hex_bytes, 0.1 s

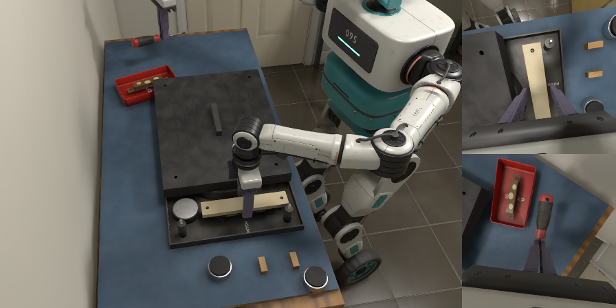R -231 892 1383, -3 100 -3, -51 1 86, 5. L 43 957 699, 0 100 0, 17 0 -99, 60. Base. Camera 1020, 1 74 67, 100 -1 0

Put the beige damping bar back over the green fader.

81082280E8027F3867FF380080080080080080088E800800800
